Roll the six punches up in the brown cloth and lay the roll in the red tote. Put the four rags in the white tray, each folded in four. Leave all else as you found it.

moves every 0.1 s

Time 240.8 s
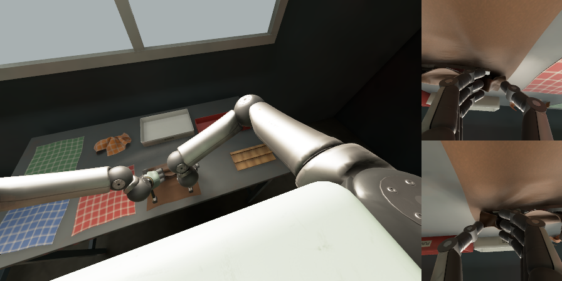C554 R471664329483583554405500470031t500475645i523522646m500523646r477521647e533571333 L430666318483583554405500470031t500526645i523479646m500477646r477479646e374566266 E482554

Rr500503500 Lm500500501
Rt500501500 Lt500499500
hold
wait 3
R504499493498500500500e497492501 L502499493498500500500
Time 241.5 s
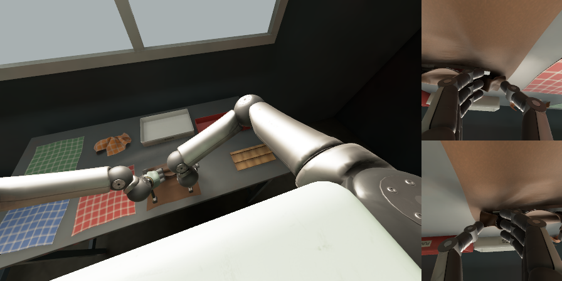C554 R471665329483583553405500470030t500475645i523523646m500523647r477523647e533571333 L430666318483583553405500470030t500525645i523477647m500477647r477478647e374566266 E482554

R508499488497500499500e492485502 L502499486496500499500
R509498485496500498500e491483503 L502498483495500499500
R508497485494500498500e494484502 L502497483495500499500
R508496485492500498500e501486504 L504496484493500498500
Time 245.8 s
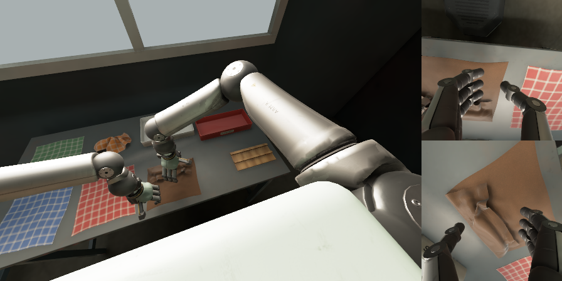C554 R457658325498600503482502402102t500439646i523559647m500559647r477559647e521546332 L433660289499600503404500470030t500525645i523477647m500477647r477478647e371559265 E482554

R489506504500485499500 L503503495
R490507504500485500500 L503503495499500499500
R490507504499485500500 L503504495
R490506504499485500500 L503504495499500500500
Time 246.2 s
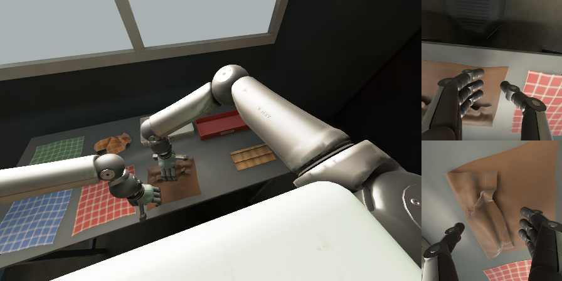C554 R452661327499600501505501400102t500439646i523559647m500559647r477559647e516547330 L434662287500600502404500470030t500525645i523477647m500477647r477478647e371560265 E482554

R489506504499484500500 L503503495499500500500
R490506504500486499500 L503503496499500500500
R492505503500487499500 L503503496499500500500
R494503502500490500500e493507495 L502502497499500500500
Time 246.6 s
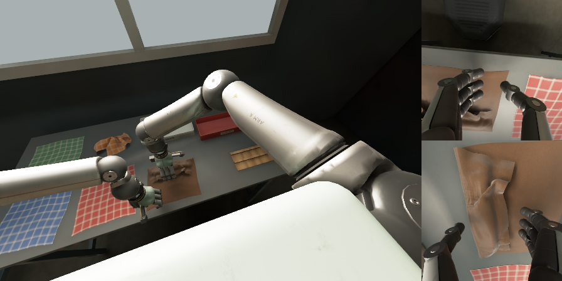C554 R448663329500600500523500403102t500439646i523559647m500559647r477559647e510548326 L435664286500600500404500470030t500525645i523477647m500477647r477478647e372562265 E482554

R497502501500494500500e496511498 L502501497
R499501500500497500500
hold
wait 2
R501500499
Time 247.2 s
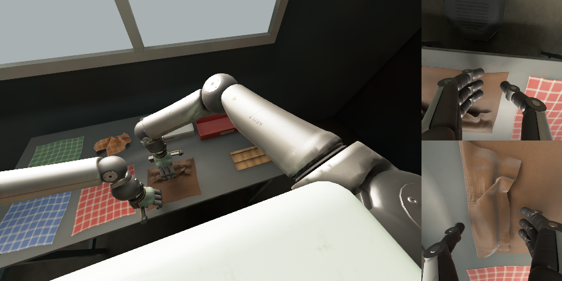C554 R447664330500600500529500404102t500439646i523559647m500559647r477559647e509551326 L435664285500600500404500470030t500525645i523477647m500477647r477478647e372562265 E482554

R501503500
R501505501
R501505500
R501505500
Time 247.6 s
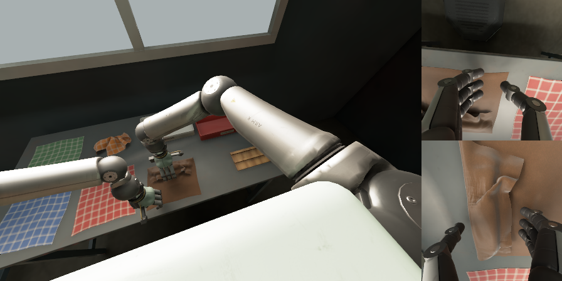C554 R447666330500600500529500404102t500439646i523559647m500559647r477559647e509552325 L435664285500600500404500470030t500525645i523477647m500477647r477478647e372562265 E482554

R501505500
R501505500
R502504500
R502504499
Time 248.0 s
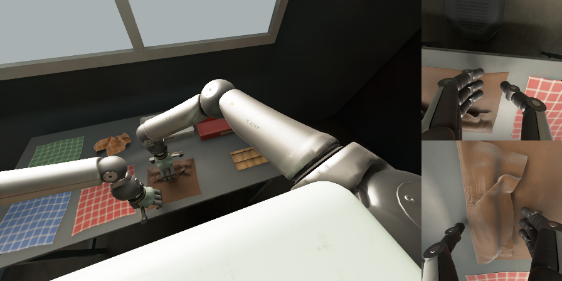C554 R446668330500600500529500404102t500439646i523559647m500559647r477559647e508554325 L435664285500600500404500470030t500525645i523477647m500477647r477478647e372562265 E482554

R502503499
hold
Re503506500
hold
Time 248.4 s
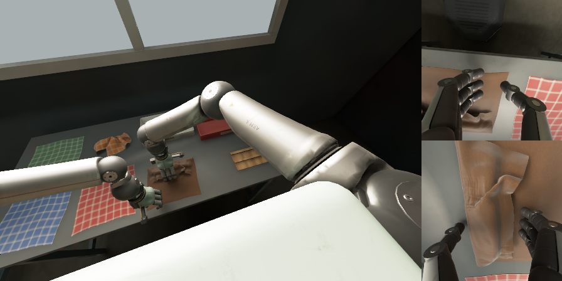C554 R447669330500600500529500404102t500439646i523559647m500559647r477559647e509555325 L435664285500600500404500470030t500525645i523477647m500477647r477478647e372562265 E482554

hold
R500499500t500501500
R500499501t500505500i500497500m500497500r500497500
R500499502t500508500i500493500m500494500r500494500
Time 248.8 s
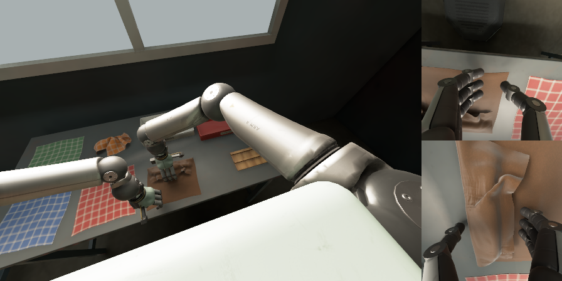C554 R446670330500600500529500404100t500440645i523559647m500559647r477559647e508556325 L435664285500600500404500470030t500525645i523477647m500477647r477478647e372562265 E482554

R501499502t500511500i500490500m500490500r500490500
R501500502i500489500m500489500r500489500
R501500502t500507500i500489500m500489500r500489500
R500499502i500488500m500489500r500489500
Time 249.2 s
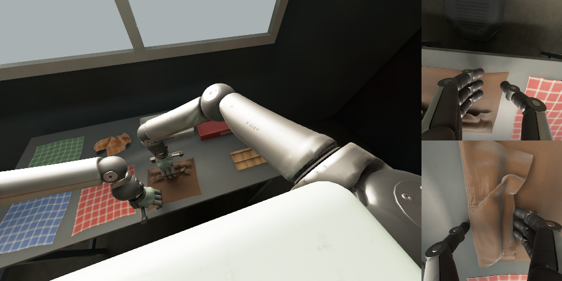C554 R446670331500600500529500404081t500449646i523548647m500549647r477548647e508556325 L435664285500600500404500470030t500525645i523477647m500477647r477478647e372562265 E482554

Rt500505500i500488500m500489500r500489500
R500499503t500506500i500495500m500490500r500490500
R500499503t500508500i500503500m500495500r500495500
R500500503t500510500m500495500r500495500
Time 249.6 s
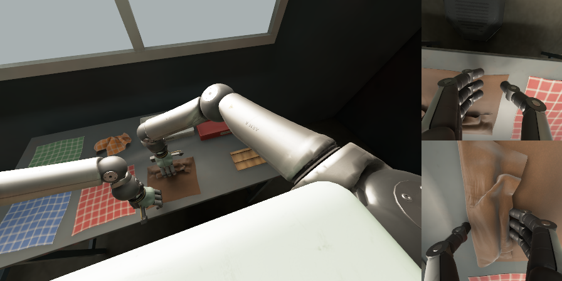C554 R446670333500600500529500404070t500452646i523540647m500540647r477540647e508556325 L435664285500600500404500470030t500525645i523477647m500477647r477478647e372562265 E482554

R501500502t500499500
R501500502t500503499i500496499m500497499r500497499
R500500502t500513498i500490499m500492499r500492499
R500500502t500524496i500486498m500488498r500488498
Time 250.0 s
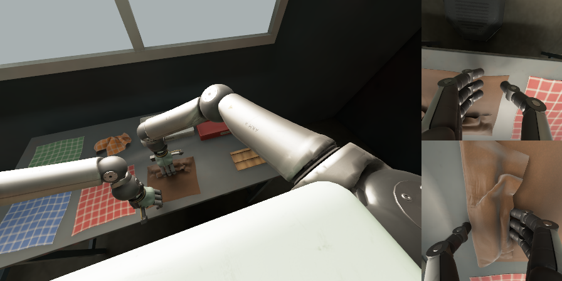C554 R445670334500600500529500404069t500454645i523540646m500541647r477540647e507557324 L435664285500600500404500470030t500525645i523477647m500477647r477478647e372562265 E482554

R500499502t500525496i500487499m500486498r500486498
Rt500520497i500489499m500487498r500488498
Rt500515498m500489499r500489499
Rt500509499i500493500m500493500
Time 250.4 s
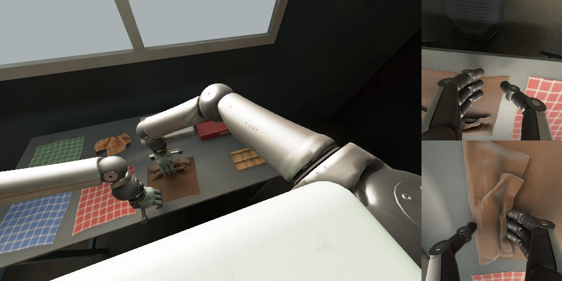C554 R445669335500600500529500404053t500463644i523534646m500534645r477533645e507556324 L435664285500600500404500470030t500525645i523477647m500477647r477478647e372562265 E482554

R502504499t500509499i500493500m500493500r500493500
Rt500510499i500492500r500493500
Rt500511499m500493500r500493500
Rt500508499i500494500m500494500r500494500
Rt500506500i500495500m500496500r500496500
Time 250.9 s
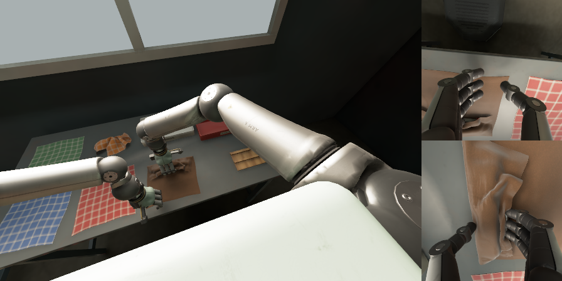C554 R445668335500600499529499404053t500462644i523533646m500533646r477532646e507556324 L435664285500600500404500470030t500525645i523477647m500477647r477478647e372562266 E482554

Rt500505500i500496500m500497500
Rt500503500r500497500
Rt500502500i500497500m500498500r500498500
R502502500
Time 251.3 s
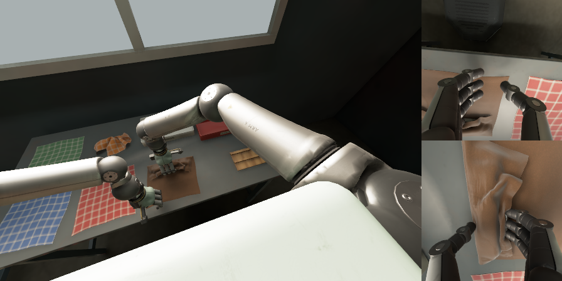C554 R445668335500600499529499404054t500461645i523533646m500533646r477532646e507556324 L435664285500600500404500470030t500525645i523477647m500477647r477478647e372562266 E482554

R502500500500500500500
R502498500t500503500
R502496499500500500500
R502496499
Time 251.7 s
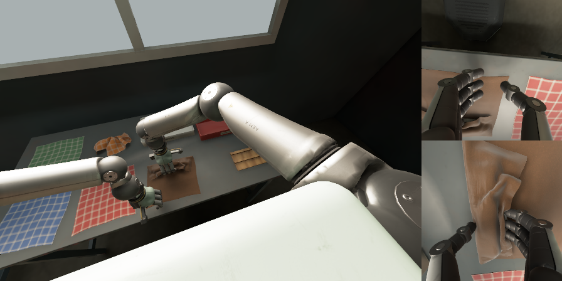C554 R445668334500600499529499404052t500462645i523532647m500532646r477531646e508555324 L435664285500600500404500470030t500525645i523477647m500477647r477478647e372562265 E482554

hold
Rm500499500r500499500
Ri500499500
hold
R501499498t500496500i500505500m500505501r500505501
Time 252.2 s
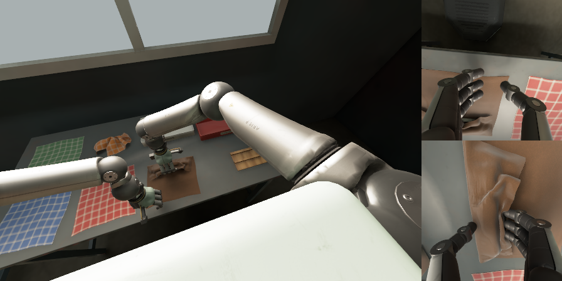C554 R445667334500600499529499404050t500463645i523530646m500531646r477530646e508555324 L435664285500600500404500470030t500525645i523477647m500477647r477478647e372562265 E482554

R502499497t500488500i500516501m500516501r500516501
R502499497t500482500i500522500m500522500r500522500
R502499498i500519500m500519500r500519500
R502499498m500511499
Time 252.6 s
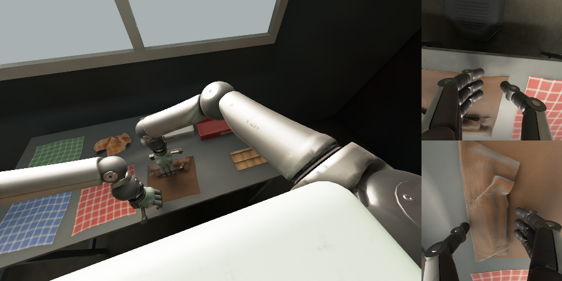C554 R445667333500600499529499404086t500448645i523551647m500551647r477551647e508555325 L435664285500600500404500470030t500525645i523477647m500477647r477478647e372562265 E482554

R502499497
R502499497
R502499497
Rt500499500
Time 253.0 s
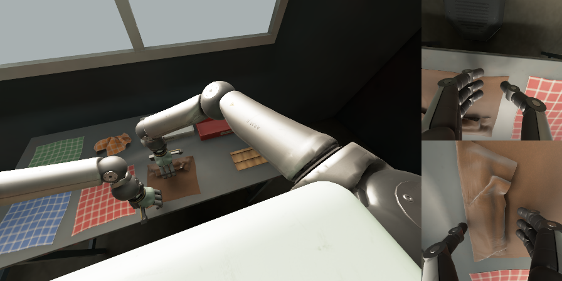C554 R446667332500600499529499404091t500445645i523554647m500554646r477553647e508555325 L435664285500600500404500470030t500525645i523477647m500477647r477478647e372562265 E482554

R502500498
hold
hold
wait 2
R501501499
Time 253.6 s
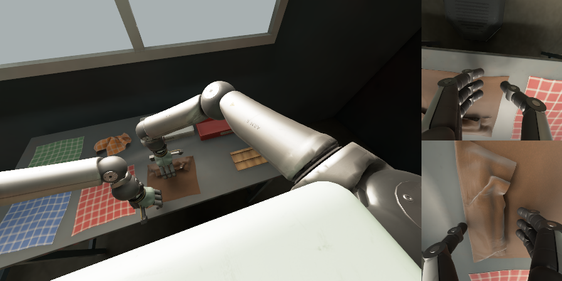C554 R446667332500600499529499404091t500445645i523554647m500554646r477553647e508555325 L435664285500600500404500470030t500525645i523477647m500477647r477478647e372562265 E482554

R501503499
R502504499
R502503499
R502503499
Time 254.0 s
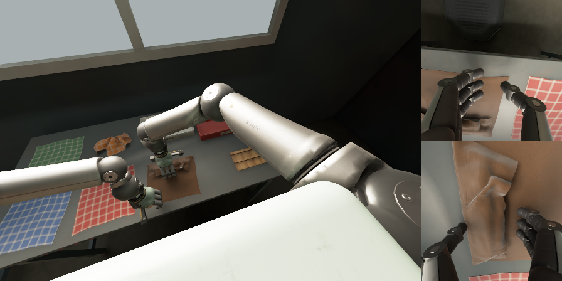C554 R446669332500600499529499404091t500445645i523554647m500554646r477554647e508556325 L435664285500600500404500470030t500525645i523477647m500477647r477478647e372562265 E482554

R501504499
R501504499
R501503499
R501503499
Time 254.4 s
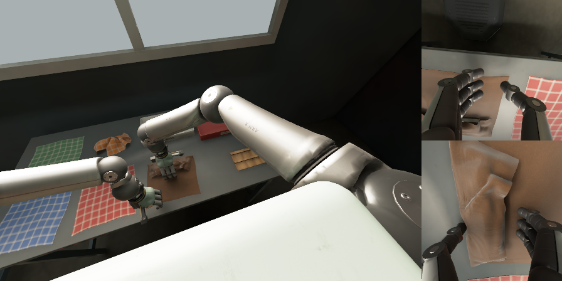C554 R446671333500600499529499404092t500444645i523554647m500554646r477554647e508557324 L435664285500600500404500470030t500525645i523477647m500477647r477478647e372562265 E482554

R501499499
hold
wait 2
Rt500501500
hold
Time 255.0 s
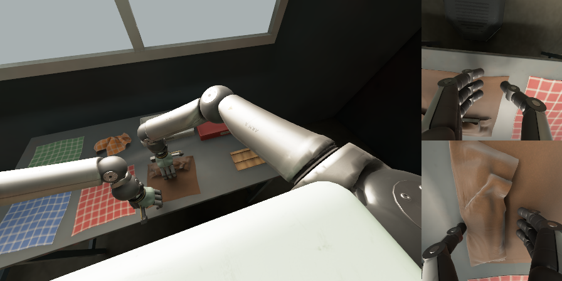C554 R446671332500600499529499404092t500444645i523554647m500554646r477554647e508557324 L435664285500600500404500470030t500525645i523477647m500477647r477478647e372562265 E482554

Rt500503500m500498500
Rt500506500i500496500m500495500r500496500
R501498500t500509500i500492500m500492500r500493500
R501498501t500512500i500489500m500489500r500490500
R501499501i500488500m500488500r500489500
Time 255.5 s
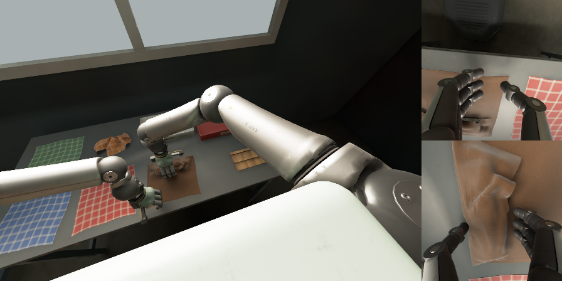C554 R446670333500600499529499404077t500450645i523546647m500545646r477547647e508557324 L435664285500600500404500470030t500525645i523477647m500477647r477478647e372562265 E482554

R501499501t500509500i500488500m500488500r500489500
R500499501t500507500i500489500m500494500r500488500
R500499502t500508500i500501500m500501500r500495500
R501500502t500500501i500498500m500498500r500499500
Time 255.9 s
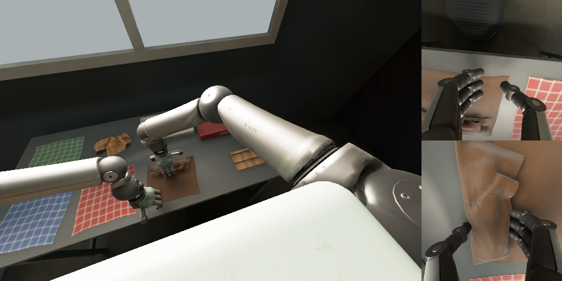C554 R445670334500600499529499404068t500454645i523541647m500540646r477539647e507557324 L435664285500600500404500470030t500525645i523477647m500477647r477478647e372562265 E482554

R501501503t500511500i500492499m500492500r500493499
R500500503t500520497i500486498m500486498r500487498
Rt500525496i500484498m500484498r500485498
R501500502t500525496i500485498m500485498r500485498
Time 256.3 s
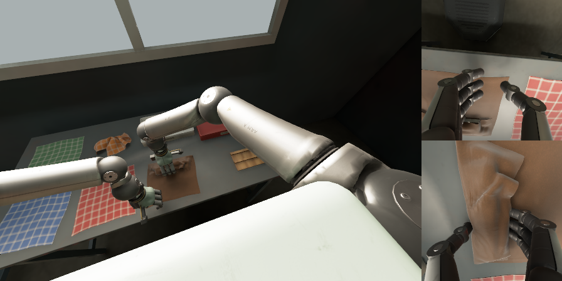C554 R445670335500600499529499404063t500456645i523538646m500537646r477537647e507558323 L435664285500600500404500470030t500525645i523477647m500477647r477478647e372562265 E482554

R501500502t500525496m500484498
R501499502i500485498
R501499502r500485498
Rt500525495
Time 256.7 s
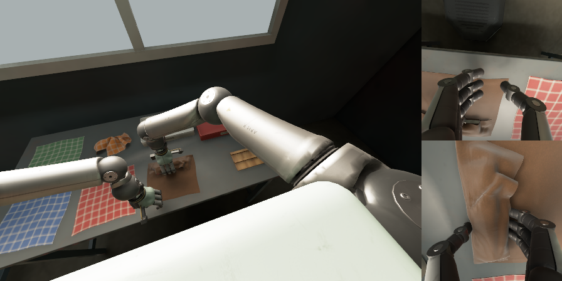C554 R445670336500600499529499404062t500456645i523536647m500536647r477536647e506558323 L435664285500600500404500470030t500525645i523477647m500477647r477478647e372562265 E482554

hold
hold
hold
hold
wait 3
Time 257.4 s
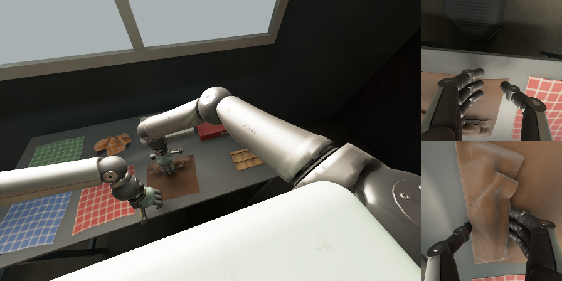C554 R445670336500600499529499404062t500456645i523536647m500536647r477536647e506558323 L435664285500600500404500470030t500525645i523477647m500477647r477478647e372562265 E482554

R501499500498500500500t500523496i500486498m500486498r500486498
R501498500497500499500t500519497i500488498m500488498r500488498
R501498499497500499500t500516498i500490498m500489498r500490498
R501497499496500499500t500514499i500491499m500490499r500491499
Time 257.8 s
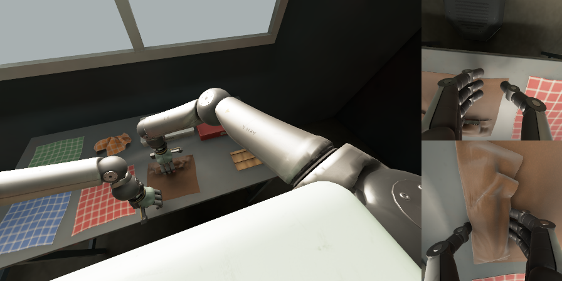C554 R445670336501600495529495404063t500456645i523536647m500536647r477536647e506558322 L435664285500600500404500470030t500525645i523477647m500477647r477478647e372562265 E482554

R501497499496500499500t500513499m500491499r500492499
R501497500497500499500t500512499i500492499m500492499
R501498500497500499500r500493499
R501498500496500499500t500511499i500493499
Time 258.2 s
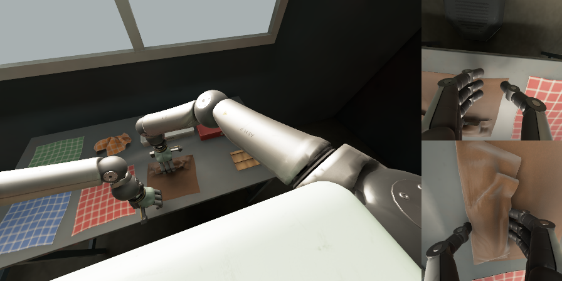C554 R445669336503599490529489405063t500455645i523536647m500536647r477536647e504559321 L435664285500600500404500470030t500525645i523477647m500477647r477478647e372562265 E482554

R502498500496500499500m500493499
R502498500496500499500
R502499500497500499500t500508500i500495500m500495500r500495500
R501499501497500499500t500506500i500496500m500496500r500496500
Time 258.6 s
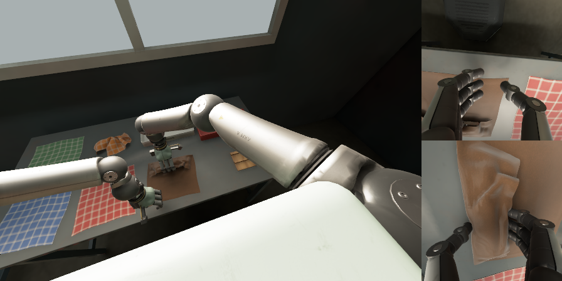C554 R445669337504599484529483406061t500456645i523535646m500535647r477535647e501560318 L435664285500600500404500470030t500525645i523477647m500477647r477478647e372562265 E482554

R501499501496500499500
R500498501497500499500
R497498501498500500500e490499491
R500499501497500500500m500496499e494488498
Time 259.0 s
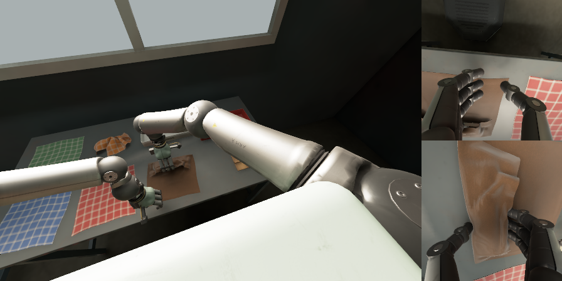C554 R443668337505598479528479406060t500457645i523535647m500534647r477534647e497561315 L435664285500600500404500470030t500525645i523477647m500477647r477478647e372562265 E482554

R504499500497499499500e496485500
Rt500506499m500496499
Rt500506500i500496500m500496500
R503500499
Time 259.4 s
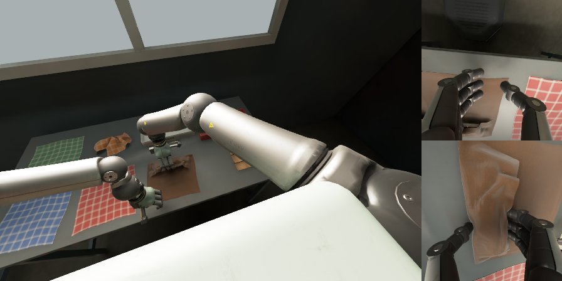C554 R444668338507597477529476407058t500457645i523534647m500533646r477533647e496557315 L435664285500600500404500470030t500525645i523477647m500477647r477478647e372562265 E482554

Rr500496500
hold
Ri500496499
Rr500497499
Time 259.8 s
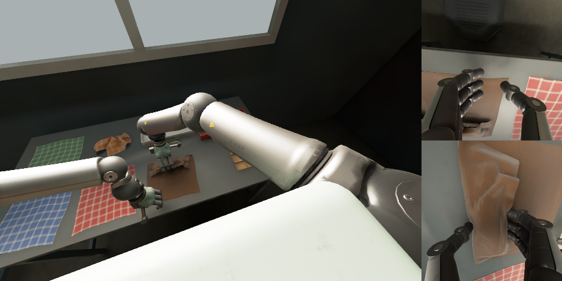C554 R444668338507597477529476407058t500457645i523533647m500533647r477533647e497557315 L435664285500600500404500470030t500525645i523477647m500477647r477478647e372562265 E482554

hold
hold
hold
R502500500
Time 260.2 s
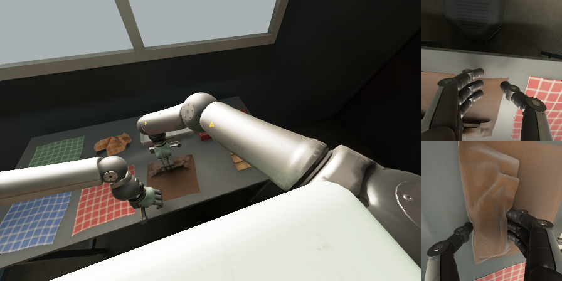C554 R444668338507597477529476407058t500457645i523533646m500533647r477533646e497557315 L435664285500600500404500470030t500525645i523477647m500477647r477478647e372562265 E482554

hold
R502499500
hold
R502499500
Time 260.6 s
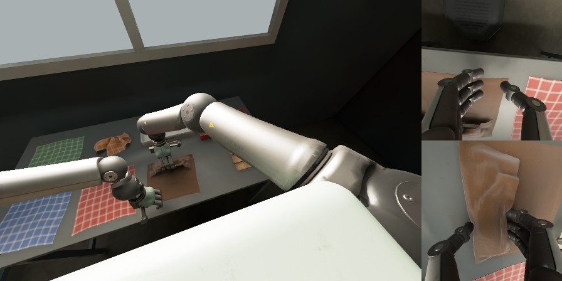C554 R444668338507597477529476407057t500458645i523533646m500533647r477532646e496557315 L435664285500600500404500470030t500525645i523477647m500477647r477478647e372562265 E482554

R502499500501500501500r500497500
R502499501m500496500
Rt500506500
R501499501i500496500r500496500
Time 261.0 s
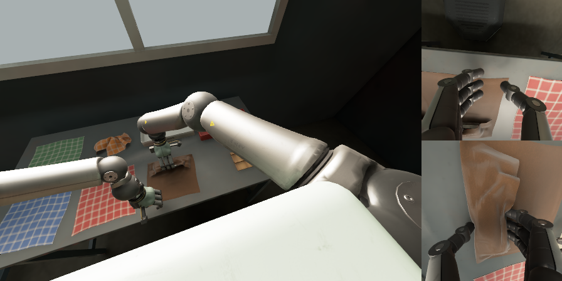C554 R444667339506597477529476407055t500459645i523532646m500532647r477532647e497556316 L435664285500600500404500470030t500525645i523477647m500477647r477478647e372562265 E482554

R501499501501501500500
Rt500505499m500496499
R502500500501500500500t500505499m500495499r500496499
R501500501i500496499
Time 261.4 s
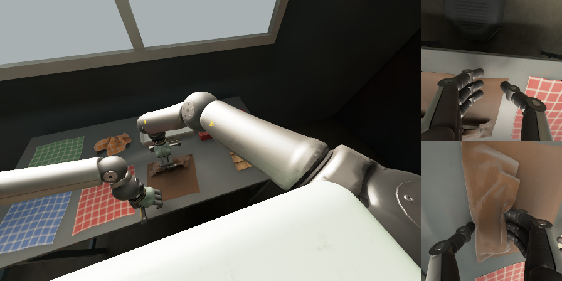C554 R444667339506597478529477407053t500461645i523532647m500531647r477531647e497556316 L435664285500600500404500470030t500525645i523477647m500477647r477478647e372562265 E482554

hold
R501500501501500501500r500496500
Rt500505500i500496500
hold
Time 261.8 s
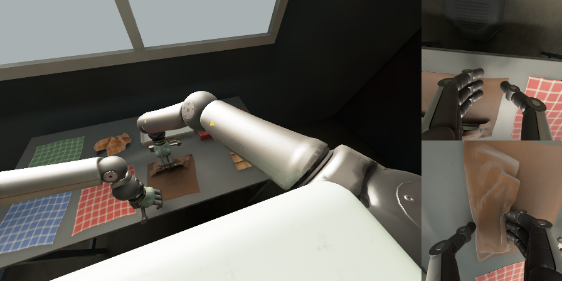C554 R444667340506597478529478407052t500461645i523531646m500531646r477531647e497556316 L435664285500600500404500470030t500525645i523477647m500477647r477478647e372562265 E482554

R501501500501500500500
Rm500495500
R502501500r500495499
hold
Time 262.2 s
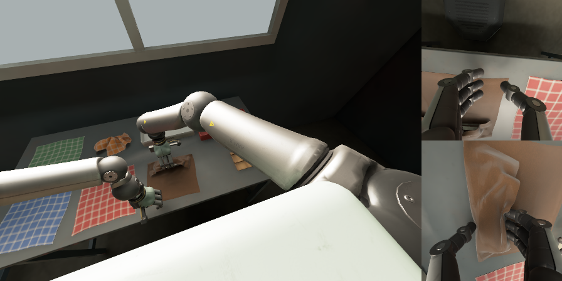C554 R444667340506598479529478407051t500462645i523531647m500531647r477531647e496556316 L435664285500600500404500470030t500525645i523477647m500477647r477478647e372562265 E482554

hold
R502502499502500501500
R502504498504500501500t500503500i500498500m500498500r500498500
R502506497506501501500t500501500i500503500m500503500r500503500
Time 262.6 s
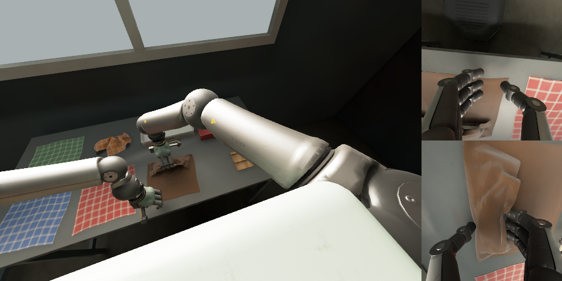C554 R444667339505598482529481406053t500461645i523532647m500532647r477532647e497555317 L435664285500600500404500470030t500525645i523477647m500477647r477478647e372562266 E482554

R502508498506501502500t500499500i500506500m500506500r500506500e505504505
R502507499505500502500i500505500m500505500r500505500e506506504
Rt500501500i500502500m500502500r500502500e501505502
R501501500
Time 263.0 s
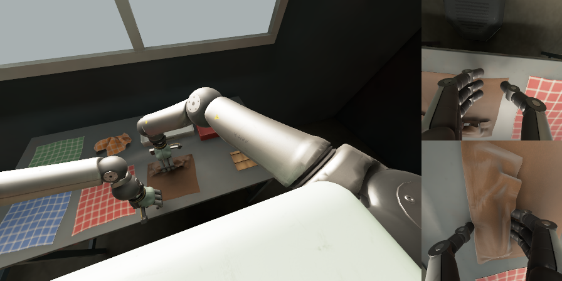C554 R444669339504599487529486405063t500459645i523540647m500540647r477540647e499555318 L435664285500600500404500470030t500525645i523477647m500477647r477478647e372562265 E482554

Rt500506499i500496499m500496499r500496499
hold
Rr500495500
Ri500496500m500496500
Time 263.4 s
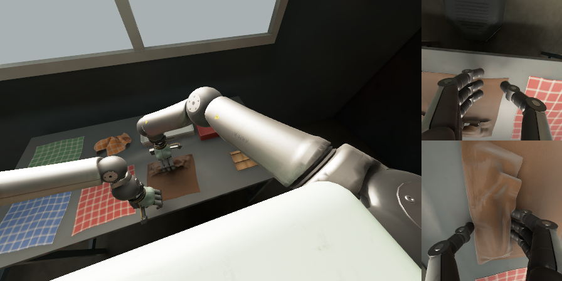C554 R444669339504599487529486405062t500459645i523539646m500539646r477539646e499555318 L435664285500600500404500470030t500525645i523477647m500477647r477478647e372562265 E482554

R501500500500500500500
R501500500499500500500
R501499501
R500499502498500500500
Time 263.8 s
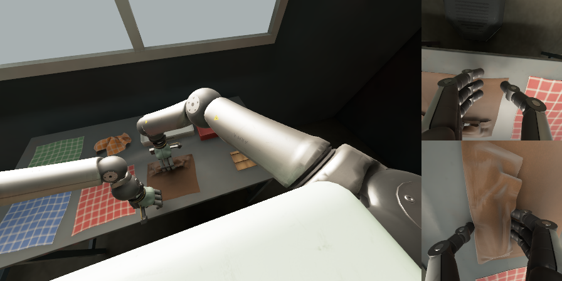C554 R444669339504599486529485405062t500459645i523539646m500539647r477539647e499555318 L435664285500600500404500470030t500525645i523477647m500477647r477478647e372562265 E482554

R500500502498500499500e493513491
R501500501498500499500e494515491
R501500502t500505500
R500500502499500500500m500495500e495503494
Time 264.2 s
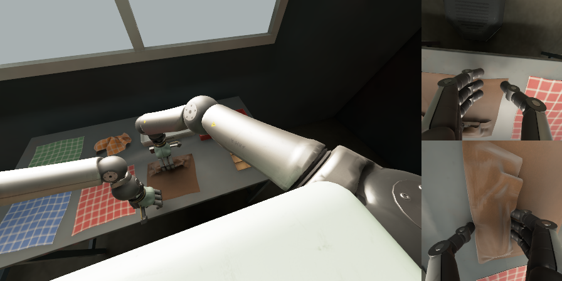C554 R443669340505598482529482406061t500460645i523539646m500539647r477539647e497559316 L435664285500600500404500470030t500525645i523477647m500477647r477478647e372562265 E482554

R501500501499500500500e496496497
R502500500499500500500e497495499
Rt500505500i500495500e499500499
R502500500
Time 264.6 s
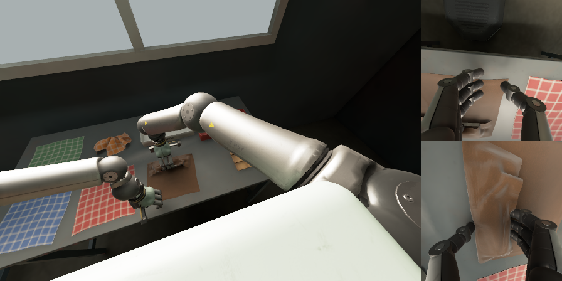C554 R443669340505598481529480406060t500461645i523538647m500538647r477539647e496556315 L435664285500600500404500470030t500525645i523477647m500477647r477478647e372562265 E482554

hold
hold
hold
Rr500495500
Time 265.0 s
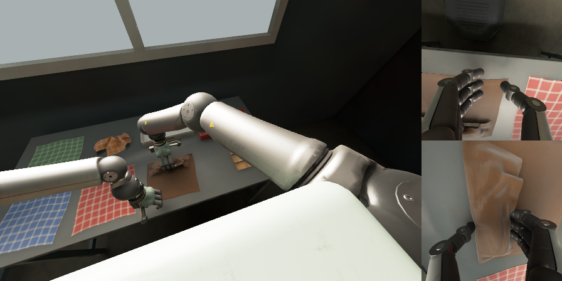C554 R443668340505598481529480406059t500461645i523538647m500538647r477538647e497556316 L435664285500600500404500470030t500525645i523477647m500477647r477478647e372562265 E482554

hold
hold
Rr500496499
R502501499501500500500t500504500i500497500m500497500r500497500
